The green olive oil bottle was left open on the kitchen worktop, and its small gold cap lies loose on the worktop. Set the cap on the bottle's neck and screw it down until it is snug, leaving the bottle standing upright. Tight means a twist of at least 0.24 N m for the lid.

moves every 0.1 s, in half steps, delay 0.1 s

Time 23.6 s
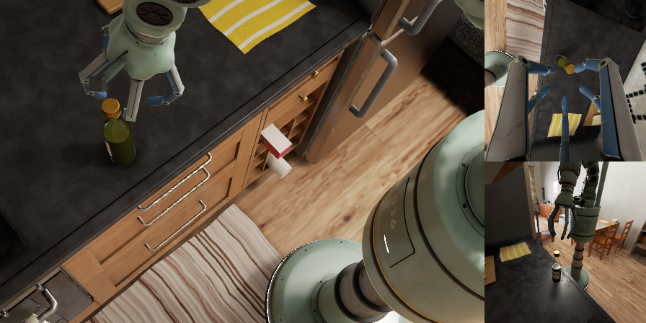C566 R477692357474596510496488599064t500462691i537488692m523531691r477531692l463488692e538584344

R554490486503490510500
R548494488501494504500
R535496490500498503500
R524500495
R508500501
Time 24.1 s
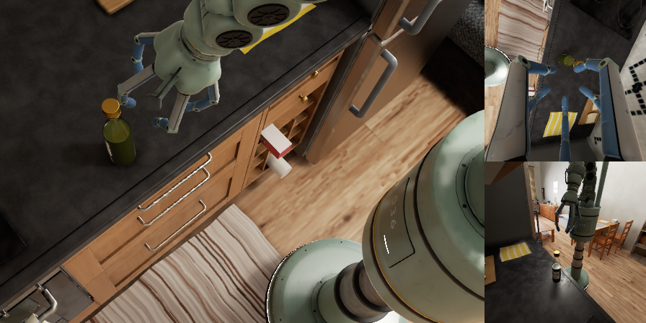C566 R487690354467594512492485598064t500462691i537488692m523531691r477531692l463488692e548577343

hold
hold
hold
hold
hold
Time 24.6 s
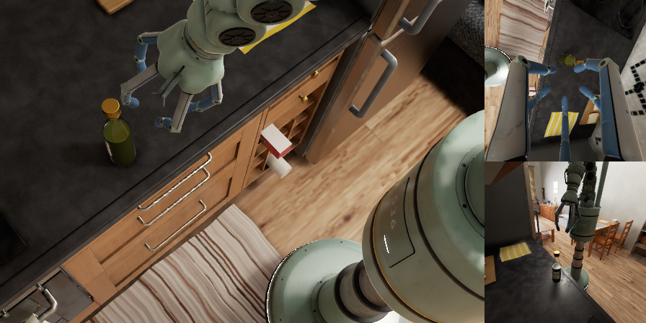C566 R487690354467594511492486599064t500462691i537488692m523531691r477531692l463488692e548577344

hold
hold
hold
hold
hold
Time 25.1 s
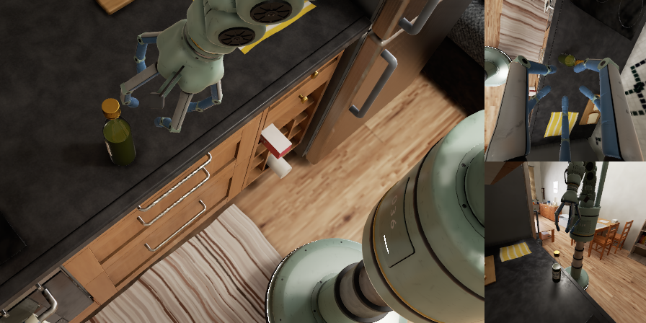C566 R487690354467594511492486599064t500462691i537488692m523531691r477531692l463488692e548578344

hold
hold
hold
hold
hold
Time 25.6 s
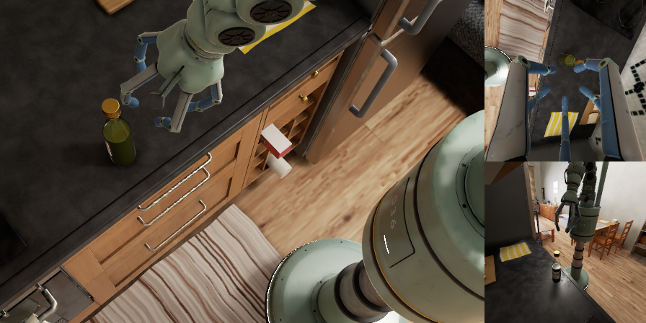C566 R487690354467594511492486599064t500462691i537488692m523531691r477531692l463488692e548578344

hold
hold
hold
hold
hold
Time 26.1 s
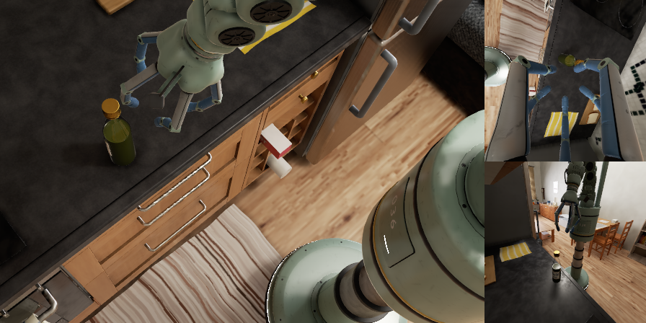C566 R487690354467594511492486599064t500462691i537488692m523531691r477531692l463488692e548578344

done
